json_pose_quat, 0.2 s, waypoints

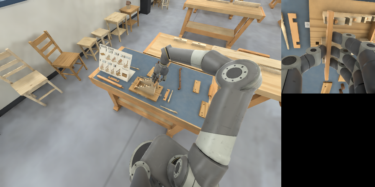R 536 434 206, -2 9 -100, -20 97 9, 2, tips 0 -14 175, 30 12 178, 0 11 178, -30 11 178. Base. Camera -5 200 869, 42 33 -84, 62 -78 0
{"arm": {"position": [0.536, 0.434, 0.206], "rotation": [0.003, 0.103, -0.994, -0.046], "gripper": 0.002, "thumb": [0.000, -0.014, 0.175], "index": [0.030, 0.012, 0.178], "middle": [0.000, 0.011, 0.178], "ring": [-0.030, 0.011, 0.178]}, "base": [0.000, 0.000, 0.000]}

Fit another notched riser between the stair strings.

{"arm": {"position": [0.535, 0.437, 0.214], "gripper": 0.000, "thumb": [0.000, 0.014, 0.160], "index": [0.030, -0.003, 0.172], "middle": [0.000, -0.002, 0.171], "ring": [-0.030, -0.003, 0.171]}}
